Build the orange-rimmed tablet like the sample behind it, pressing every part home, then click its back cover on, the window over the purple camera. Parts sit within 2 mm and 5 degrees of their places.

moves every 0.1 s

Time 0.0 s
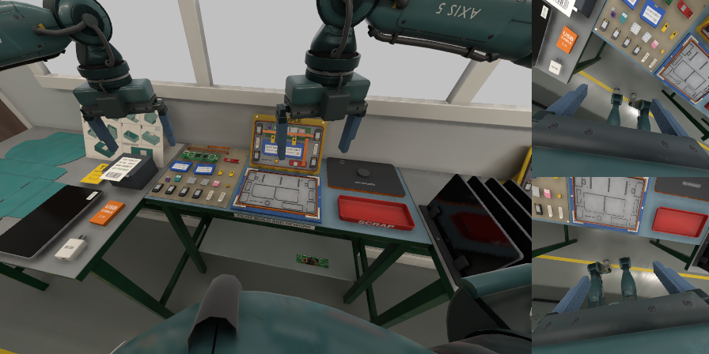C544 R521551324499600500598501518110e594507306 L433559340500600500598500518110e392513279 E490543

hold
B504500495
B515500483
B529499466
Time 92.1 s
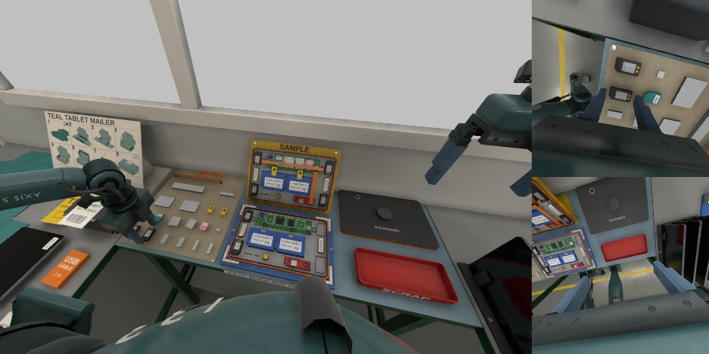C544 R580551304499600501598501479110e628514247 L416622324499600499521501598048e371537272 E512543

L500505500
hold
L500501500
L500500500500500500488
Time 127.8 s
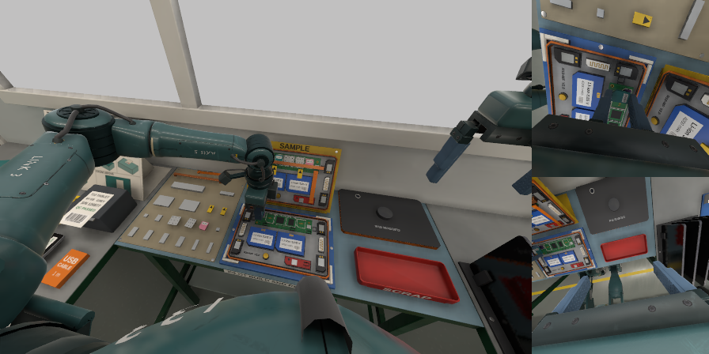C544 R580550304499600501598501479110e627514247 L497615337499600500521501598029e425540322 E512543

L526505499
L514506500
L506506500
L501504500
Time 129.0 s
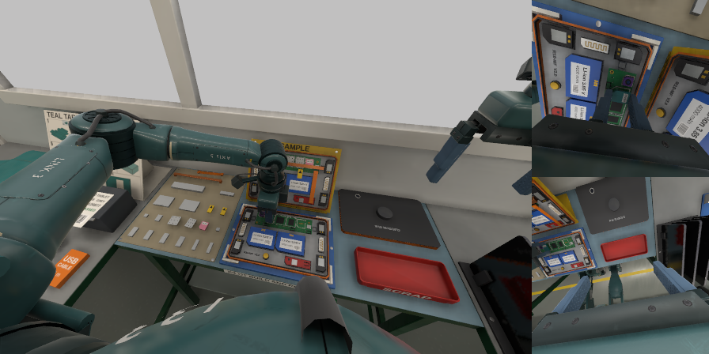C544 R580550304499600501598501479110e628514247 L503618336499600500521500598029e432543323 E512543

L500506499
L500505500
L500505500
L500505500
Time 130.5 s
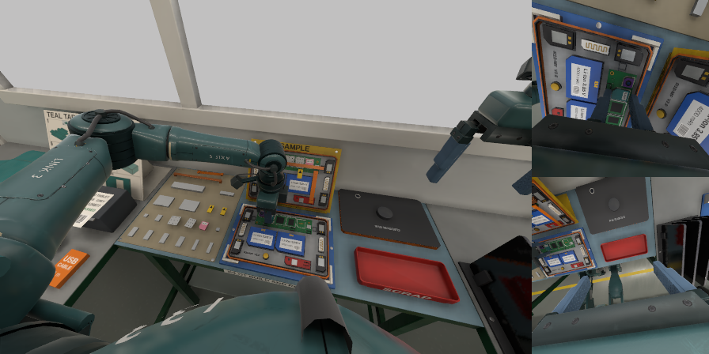C544 R580550304499600501598501479110e627514247 L501617336499600500521500598032e432543323 E512543

L470487500500500500506
L455490500
L447493499e450491483
L442498498500499500500e448491478
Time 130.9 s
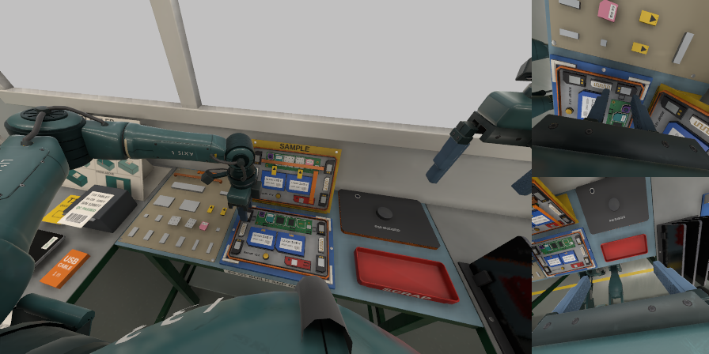C544 R580550304499600501598501479110e628515247 L482614336500600500521500598038e415540319 E512543

L441500499
L441500499
L442500499
L442500499500499501500
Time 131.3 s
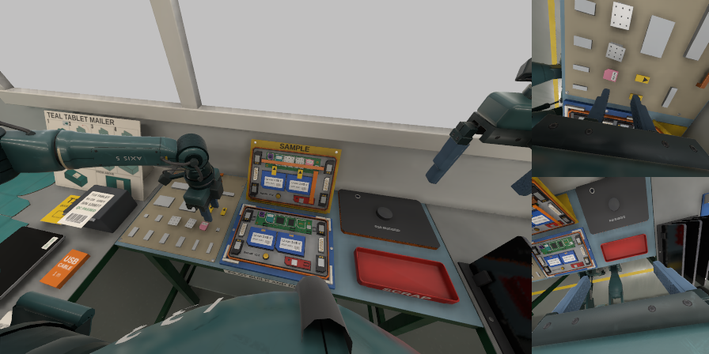C544 R580550304499600501598501479110e628515247 L458614335500600500520500598038e395538307 E512543

L442501499
L446503500
L452505499
L463507500
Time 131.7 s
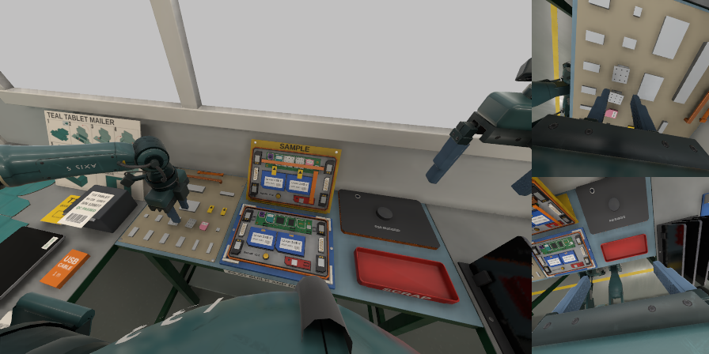C544 R580550304499600501598501479110e628515247 L436615335499600500519500598038e382538292 E512543

L474508500
L486509500
L494509500500499500500
L499506500
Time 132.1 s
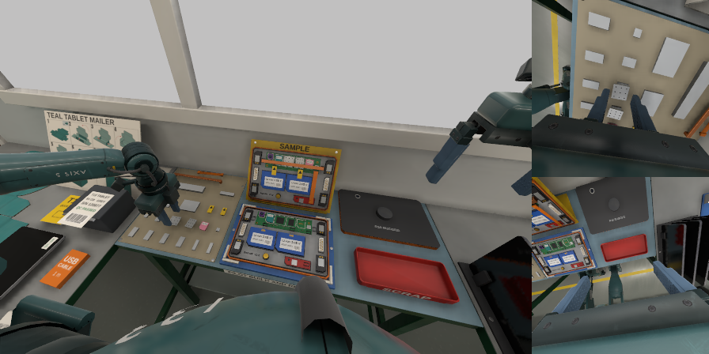C544 R580550304499600501598501479110e628515247 L431619335499600500518500598038e379539288 E512543

hold
hold
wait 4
L500504500
L500508500500499500500
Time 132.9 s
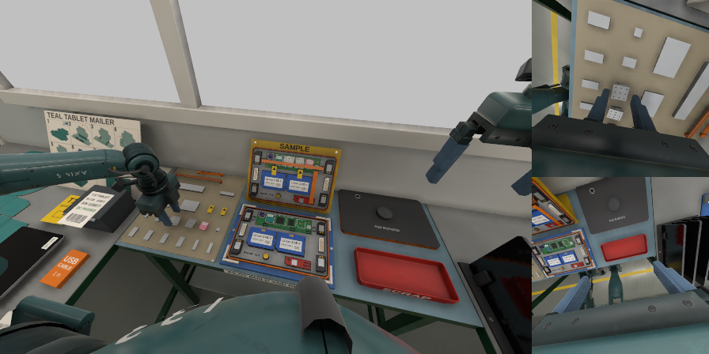C544 R580550304499600501598501479110e628515247 L431619335499600500518500598038e379539288 E512543

L500510500
L500508500
L500505500
hold
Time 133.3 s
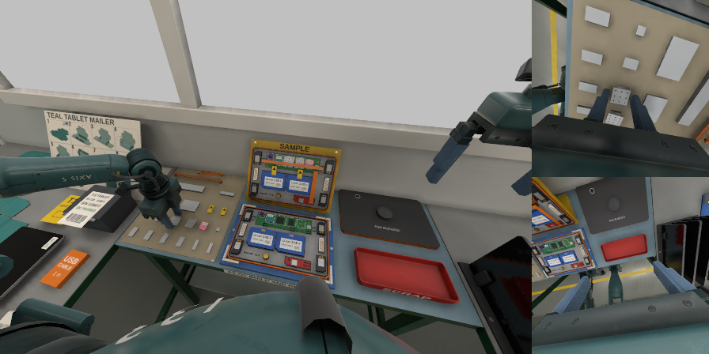C544 R580550304499600501598501479110e628515247 L431623335499600500518500598038e380540289 E512543

L500501500
L500500500500500500488
hold
hold
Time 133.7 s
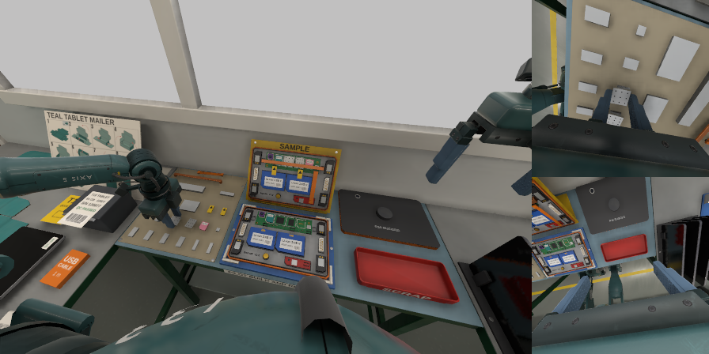C544 R580550304499600501598501479110e628515247 L431623335499600500517500598030e380540289 E512543

L500500500
hold
L500500500500500500496
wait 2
L500496500
L502491500
L511485500e503492506
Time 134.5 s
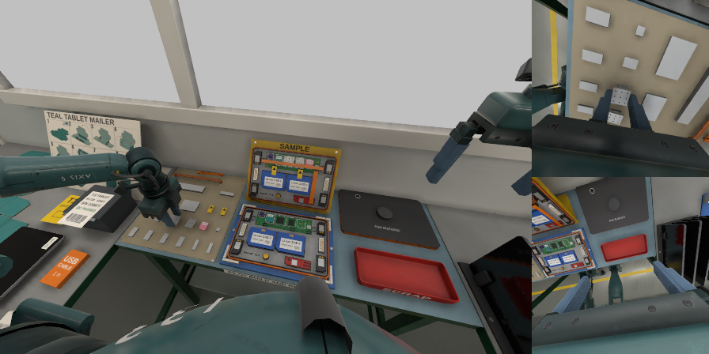C544 R580550304499600501598501479110e628515247 L431621335499600500518500598029e379539289 E512543

L522482500e508494512
L538484500e516496523
L550491499499501500500
L556496499
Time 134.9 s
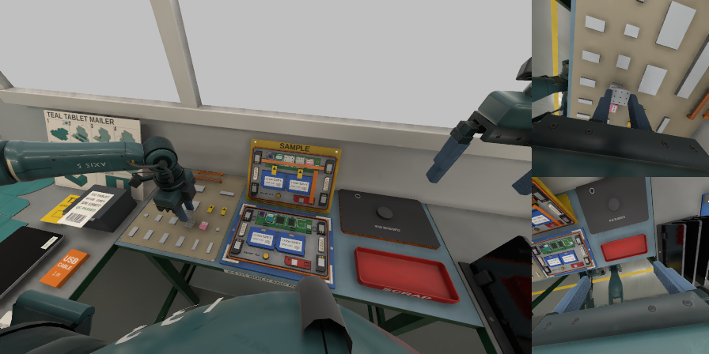C544 R580550304499600501598501479110e628514247 L445615335499600500518500598029e386537297 E512543

L557498499
L557499500
L557500500500501499500
L557501499
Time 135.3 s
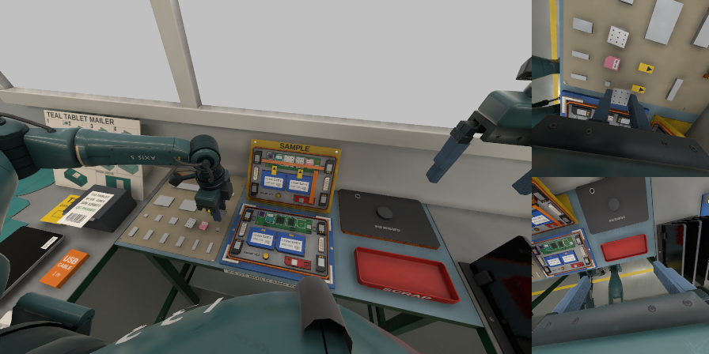C544 R580550304499600501598501479110e628514247 L469614335499600499519501598029e402539312 E512543

L557500499501501500500e547501526
L557500500501501500500e550499523
L557500500
L552501500
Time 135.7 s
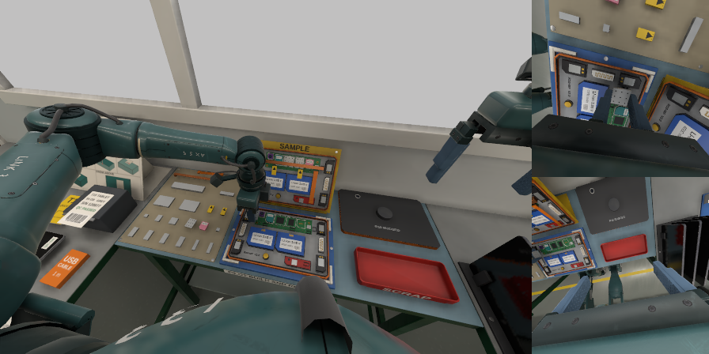C544 R580550304499600501598501479110e628515247 L493615335499600500520500598029e423540322 E512543

L545502499500501499500
L534504500
L524505500
L513506500
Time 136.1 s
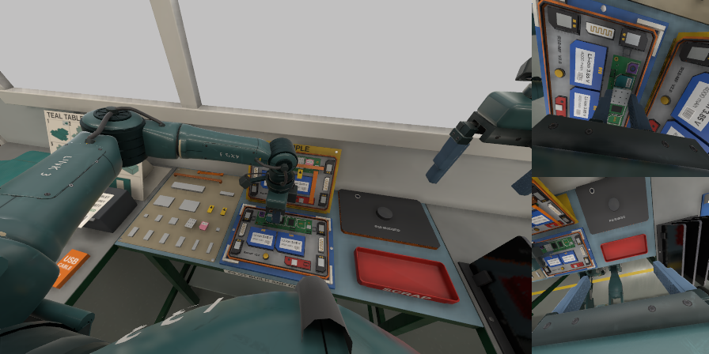C544 R580550304499600501598501479110e628515247 L509616335499600500521500598029e438542324 E512543

L506506500
hold
hold
hold
hold
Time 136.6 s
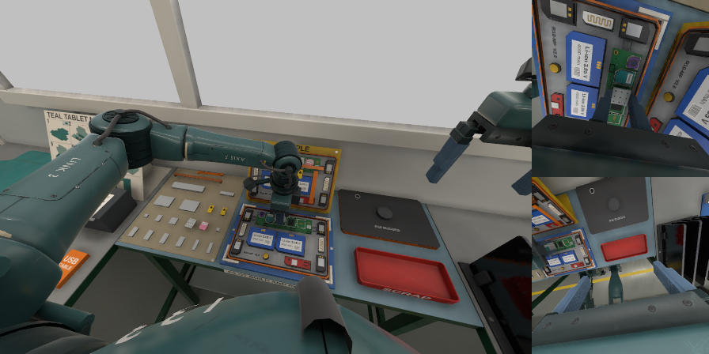C544 R580550304499600501598501479110e628515247 L510618335500600500521500598029e439543324 E512543

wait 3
L499503500
L499505500
L500506500
L500505500
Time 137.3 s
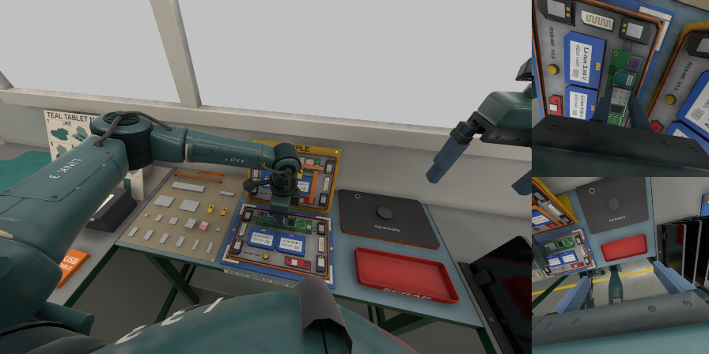C544 R580550304499600501598501479110e628515247 L510619335500600500521500598029e439544324 E512543

L500505500
L500505500
L500504500
hold
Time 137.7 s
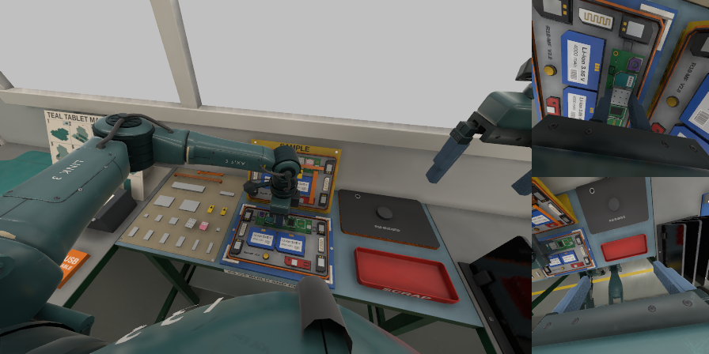C544 R580550304499600501598501479110e628515248 L510621335499600500521500598029e439545324 E512543

hold
L500501500
L500500500500500500510
L500499500500500500503
hold
L500494502
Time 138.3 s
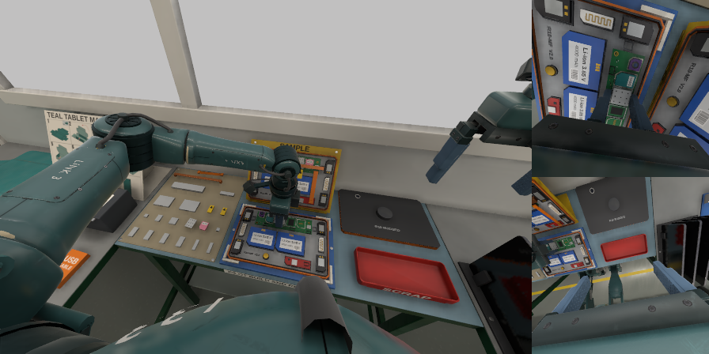C544 R580550304499600501598501479110e628515248 L510620335499600500521500598033e439545324 E512543

L498489500
L486485499
L473486499500501500506
L459490499
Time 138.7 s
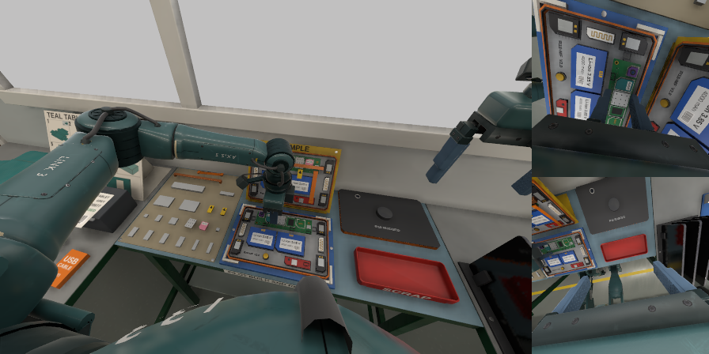C544 R580550304499600501598501479110e627515247 L506616335499600500521500598033e433542324 E512543

L450494499500502500500
L446498499500503501500
L446500499499503501500
L446500499499502500500e453492478
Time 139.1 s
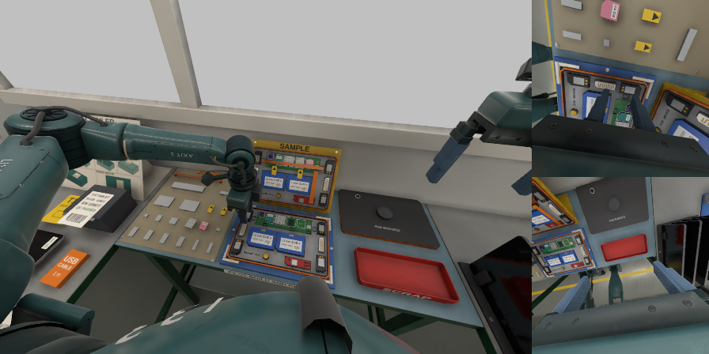C544 R580550304499600501598501479110e628515247 L483614334499600500525500597038e413539318 E512543

L446500499500502500500e455492475
L446500498500503501500
L446501498
L450502499500502500500
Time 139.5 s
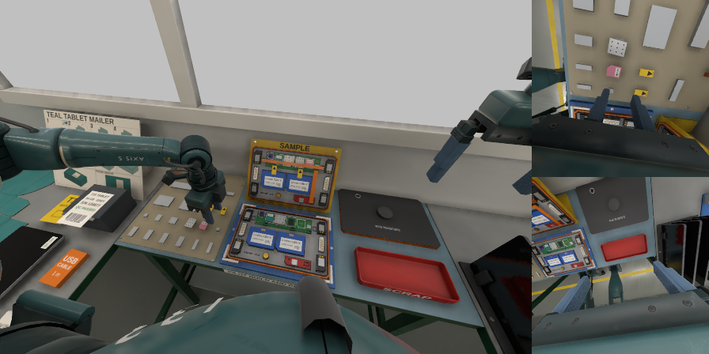C544 R580550304499600501598501479110e628514247 L460613333499600500528500596038e394537306 E512543

L456505499500502500500
L466507499
L476508500
L487509500
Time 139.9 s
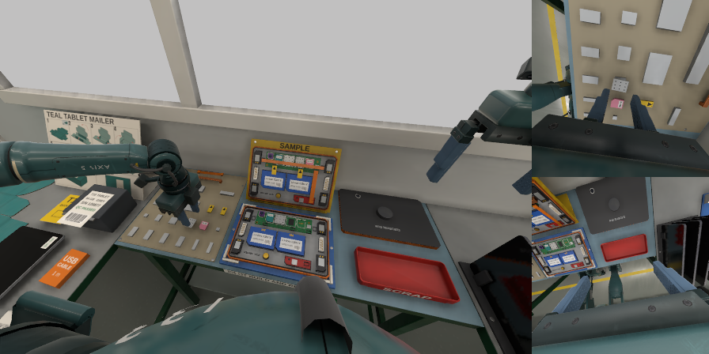C544 R580550304499600501598501479110e628514247 L445616333500600500530500595038e385538296 E512543

L494509500
hold
L500502500
hold
L500500500
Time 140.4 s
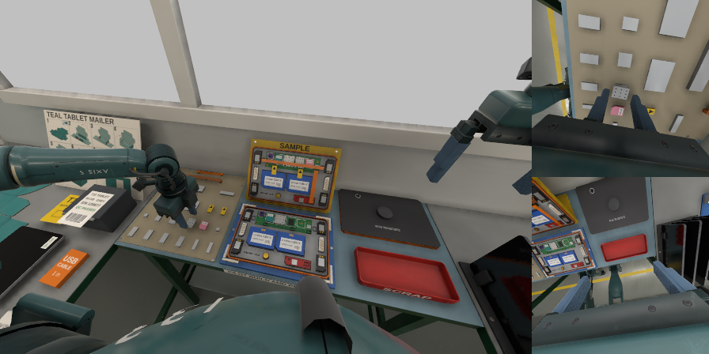C544 R580550304499600501598501479110e628514247 L443618333499600500530500595038e384538295 E512543

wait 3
L500504500
L500508500
L500510500
L500508500
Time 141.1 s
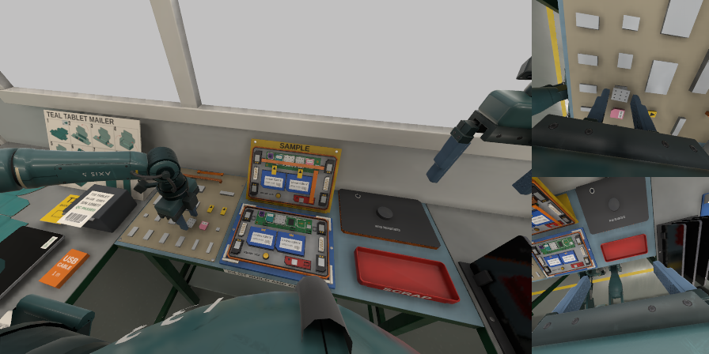C544 R580550304499600501598501479110e628514247 L443621333499600500530501595038e385539296 E512543

L500505500
L500502500
hold
L500500500500500500488
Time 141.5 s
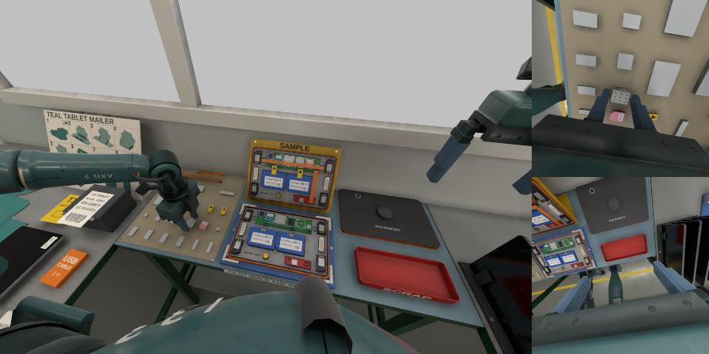C544 R580550304499600501598501479110e628514247 L443622333499600500530500595038e385540296 E512543

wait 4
L500500500500500500496
hold
hold
L500496500
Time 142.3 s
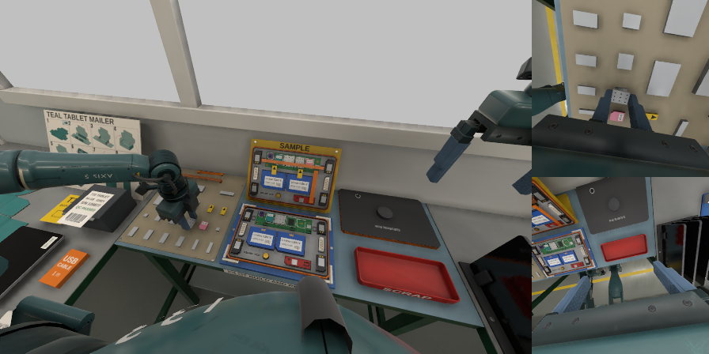C544 R580550304499600501598501479110e628514247 L443622333499600500530501595029e385540296 E512543

L502491500
L513484500
L526482500500499500500e514494516
L543485500e526494528
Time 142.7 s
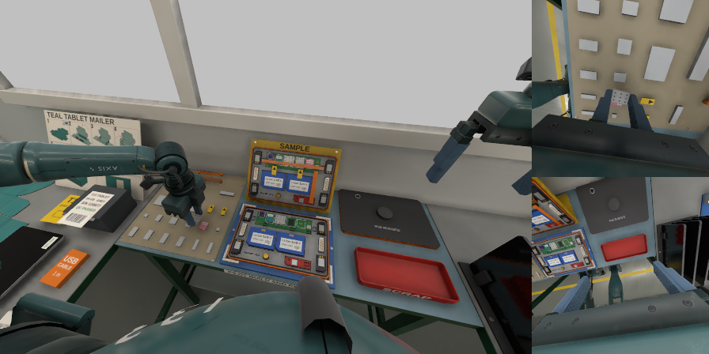C544 R580550304499600501598501479110e628515248 L451616333499600500529501596029e387539299 E512543

L556491500500498500500e537496536
L562496500e546502538
L563499500500497500500e550504535
L563500500
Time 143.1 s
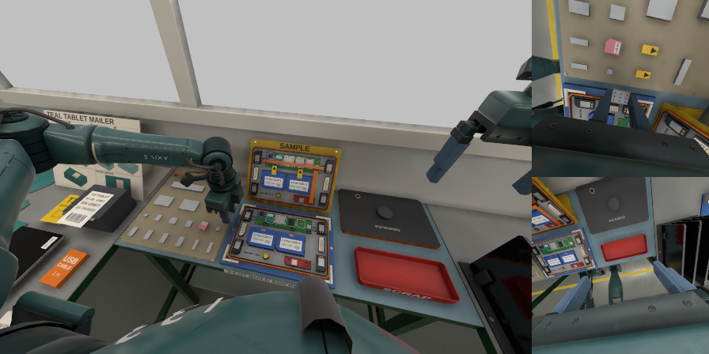C544 R580550304499600501598501479110e628514247 L477614333498600500526501597029e405538314 E512543

L563500499500497499500
L563500500
L562501500500498500500
L557502500500498500500
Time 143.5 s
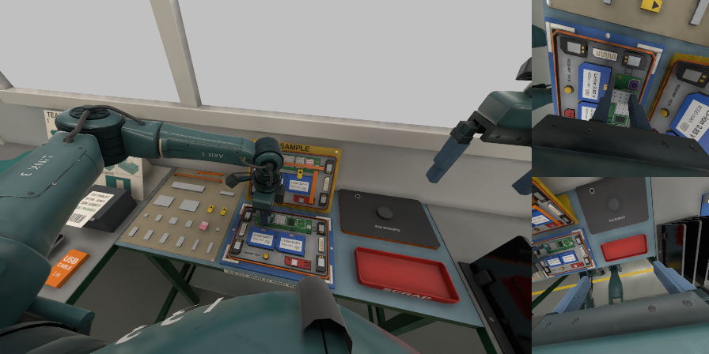C544 R580550304499600501598501479110e628514247 L503615333498600499523501597029e429541323 E512543

L550502499
L538503500501499499500
L527505500501499499500
L514506500
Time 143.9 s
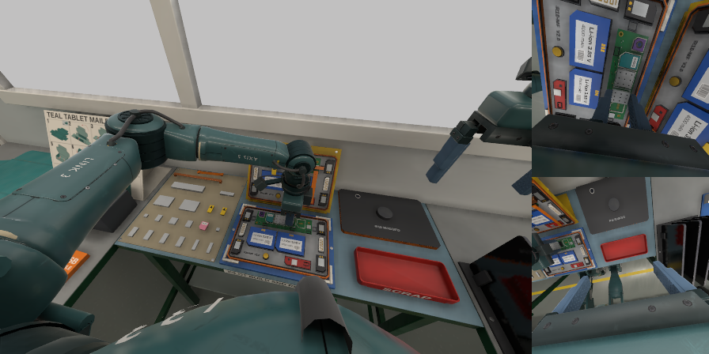C544 R580550304499600501598501479110e628514247 L517616333499600500521500598029e445543324 E512543

L506506500
hold
hold
hold
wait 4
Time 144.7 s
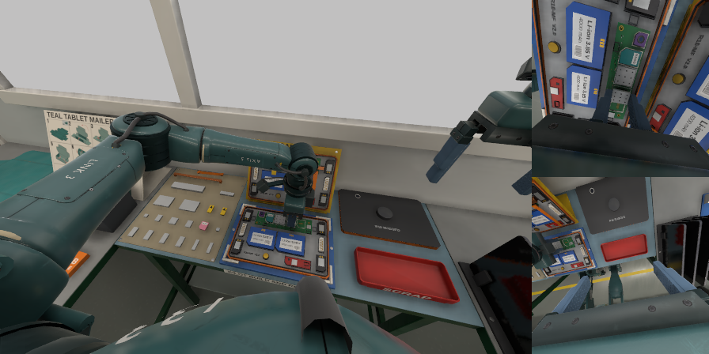C544 R580550304499600501598501479110e628514247 L518618333499600500521500598029e447544324 E512543

L499503500
L499505500
L499506500
L500504500
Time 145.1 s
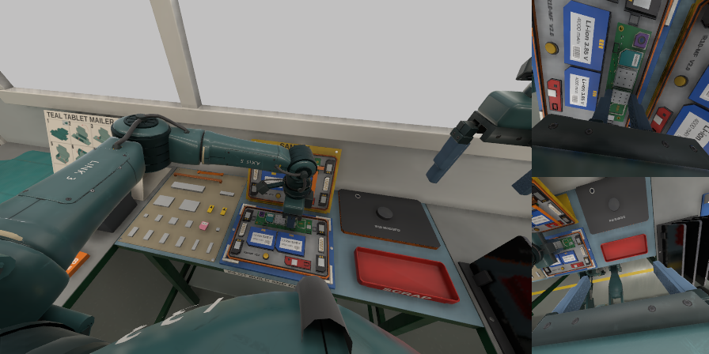C544 R580550304499600501598501479110e628514247 L518619333499600500521500598029e447545324 E512543

L500505500
L500506500
hold
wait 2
L500501500
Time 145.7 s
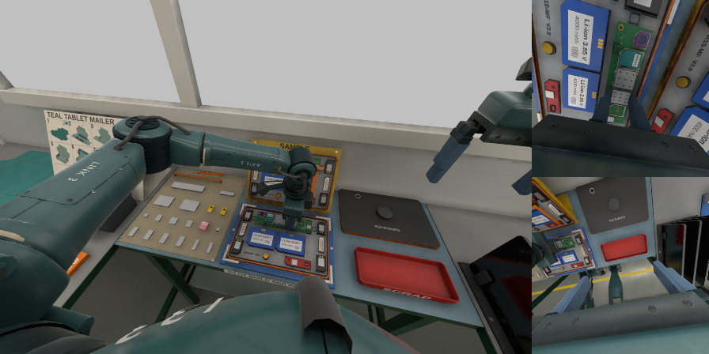C544 R580550304499600501598501479110e628514248 L518620333499600500521500598029e447546324 E512543

L500500500500500500510
L500500500500500500503
L500499500
L500494502
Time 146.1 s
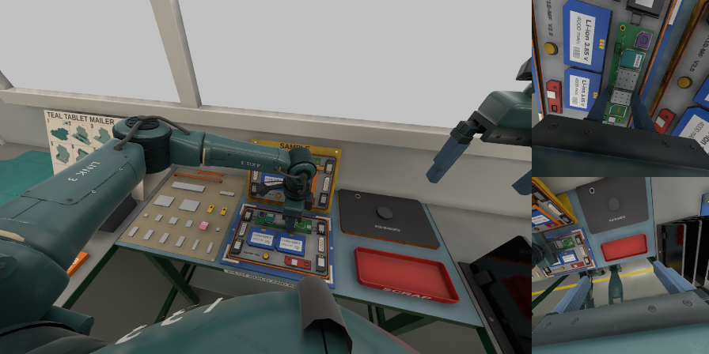C544 R580550304499600501598501479110e628514248 L518620333499600500521500598039e447546324 E512543

L497488502
L484484501
L468486499500501500497
L452490499e452488496
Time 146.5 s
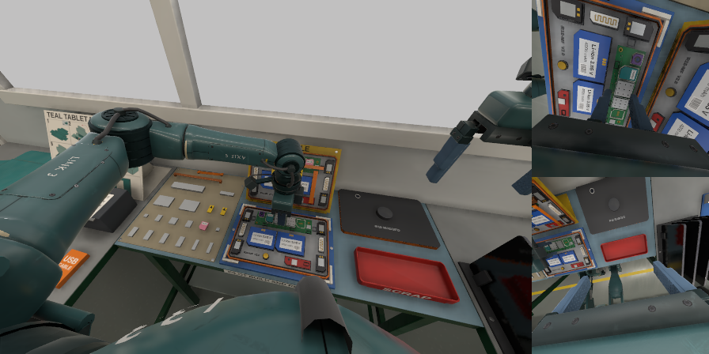C544 R580550304499600501598501479110e628515247 L509614333499600500522500598034e440543324 E512543

L442494498500501500500e446488492
L437497498500502500500
L436500497
L437500498499502501500
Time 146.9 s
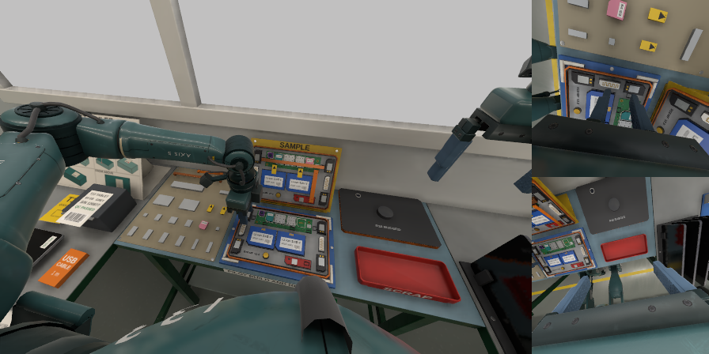C544 R580549304499600501598501479110e627514247 L486612332500600500523500597034e415538319 E512543

L438501498
L442502498500501501500
L448504498500501500500e460495470
L460507498e472497476
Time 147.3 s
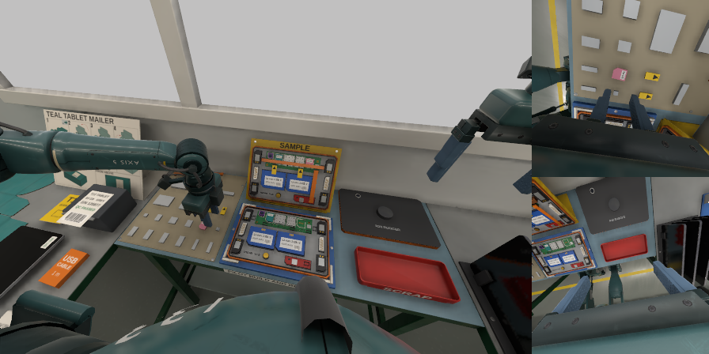C544 R580550304499600501598501479110e628515248 L459614331500600500525500597034e395538306 E512543

L472509499
L485510499
L494509501
L499505501500501501500
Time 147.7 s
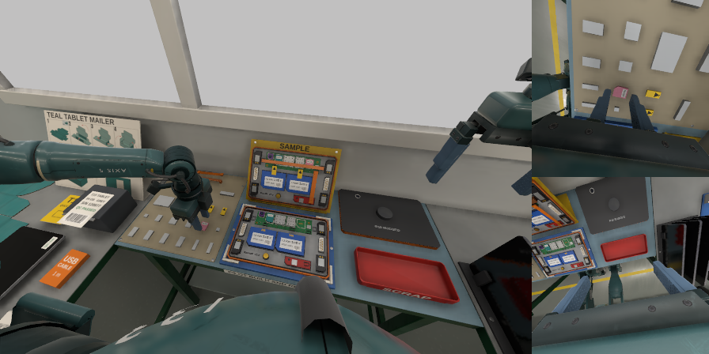C544 R580550304499600501598501479110e628515247 L454618331499600500526501597034e390539302 E512543

L500502500
L500500500500500500500
hold
hold
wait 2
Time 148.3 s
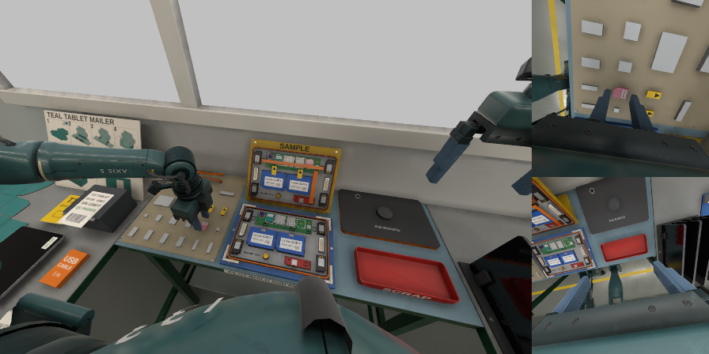C544 R580550304499600501598501479110e628515247 L454618331499600499526501597034e390539302 E512543

L500504500
L500509500500501500500
L500510500
L500507500
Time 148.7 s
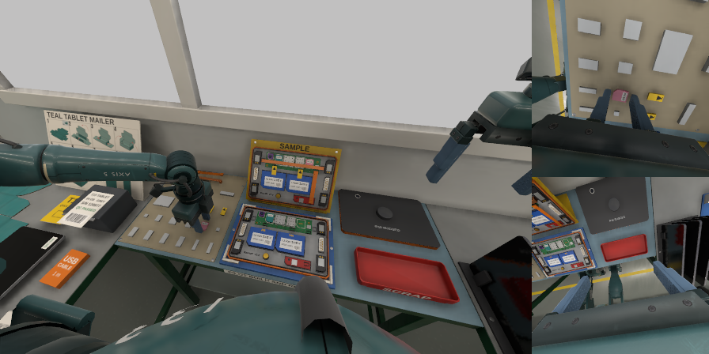C544 R580550304499600501598501479110e628515247 L453622331499600499527501596034e390540302 E512543

L500504500
L500503500
hold
hold
L500500500500500500488
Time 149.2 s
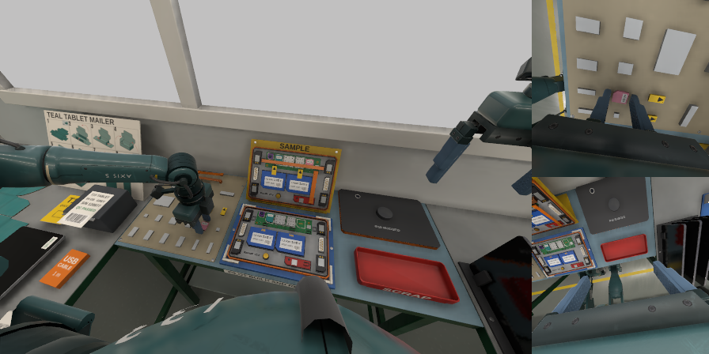C544 R580550304499600501598501479110e628515247 L454623331499600499527501596034e391540302 E512543

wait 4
L500500500500500500496
hold
hold
L500495500
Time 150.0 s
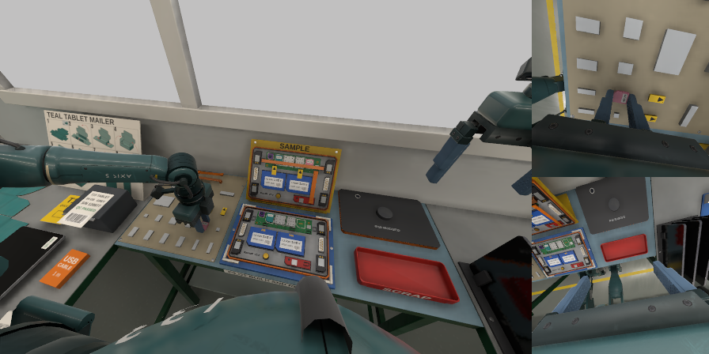C544 R580550304499600501598501479110e628515247 L454623331499600499527501596025e391540302 E512543

L502490500
L512485500
L525483500500499500500
L541485500
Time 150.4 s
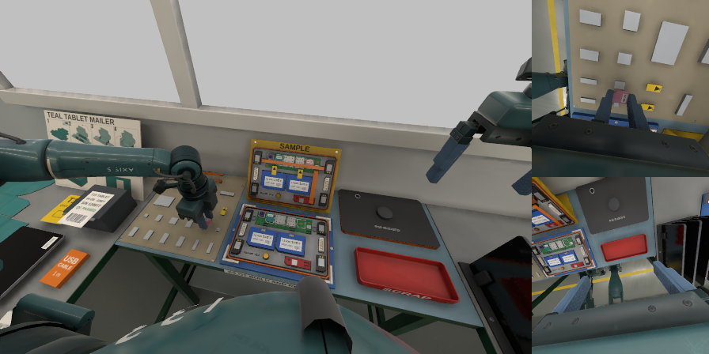C544 R580550304499600501598501479110e628515247 L459617331499600500526501596025e393539305 E512543

L553490501500499500500
L559496501500499500500e550499533
L561499500500498500500
L561500501
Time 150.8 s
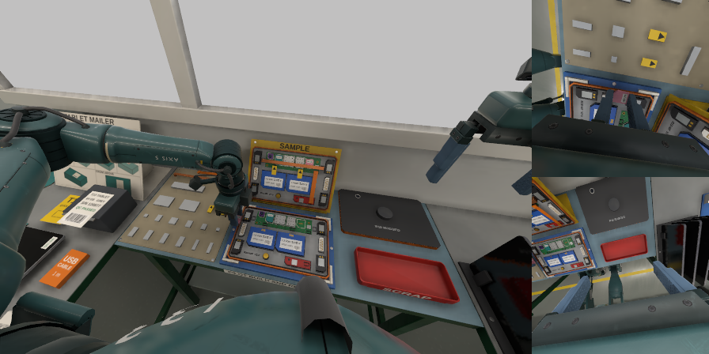C544 R580550304499600501598501479110e628514247 L482614331498600499524501597025e413539318 E512543

L560500500500498500500
L560500501
L560500501500499499500
L555502500500499499500
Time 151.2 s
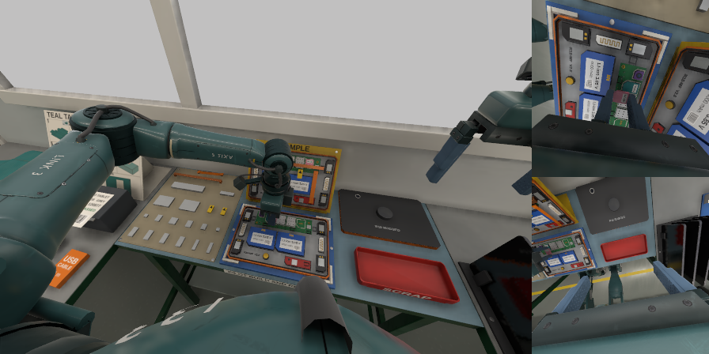C544 R580550304499600501598501479110e627514247 L507615332498600499522501597025e436542324 E512543

L548502500
L536503501
L525505501
L514506500501499500500
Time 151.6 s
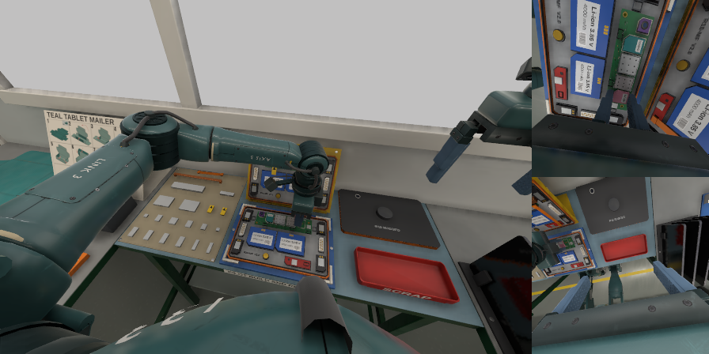C544 R580550304499600501598501479110e627514247 L522616332498600499522501598025e452544324 E512543

L506506500
hold
hold
hold
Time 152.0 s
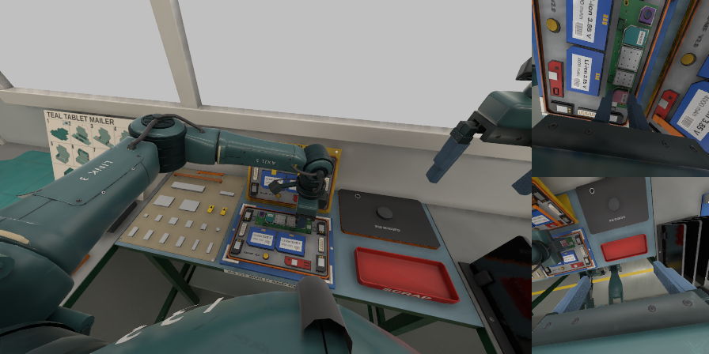C544 R580550304499600501598501479110e628514247 L525618332498600500521500598025e454545324 E512543

L500500500
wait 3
L500503500
L500505500
L500506500
L500504500500501499500
